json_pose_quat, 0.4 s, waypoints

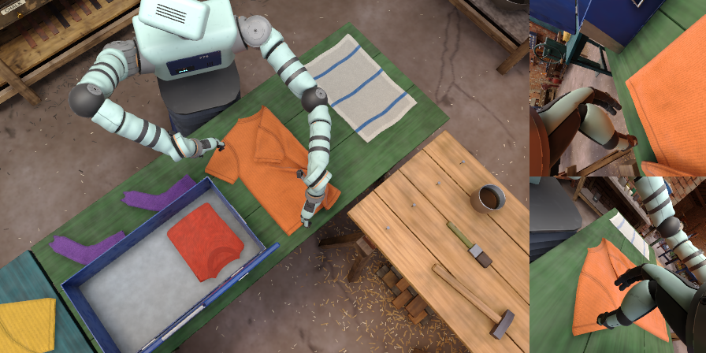R 422 -26 127, 0 0 -100, -21 98 0, 55, tips 13 5 105, 18 73 106, 4 73 106. L 722 263 65, 5 31 -95, -73 66 17, 50, tips 13 -8 104, 18 -71 105, 3 -71 105. Base. Camera 977 -9 1470, -29 10 -95, 27 96 2
{"right": {"position": [0.422, -0.026, 0.127], "rotation": [0.002, 0.104, -0.995, 0.002], "gripper": 0.055, "thumb": [0.013, 0.005, 0.105], "index": [0.018, 0.073, 0.106], "middle": [0.004, 0.073, 0.106]}, "left": {"position": [0.722, 0.263, 0.065], "rotation": [0.085, -0.392, 0.906, 0.133], "gripper": 0.050, "thumb": [0.013, -0.008, 0.104], "index": [0.018, -0.071, 0.105], "middle": [0.003, -0.071, 0.105]}, "base": [0.000, 0.000, 0.000]}

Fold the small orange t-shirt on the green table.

{"right": {"gripper": 0.056}, "left": {"position": [0.728, 0.197, 0.095], "rotation": [0.001, -0.478, 0.879, 0.000], "thumb": [0.013, -0.007, 0.105], "index": [0.018, -0.070, 0.105]}}
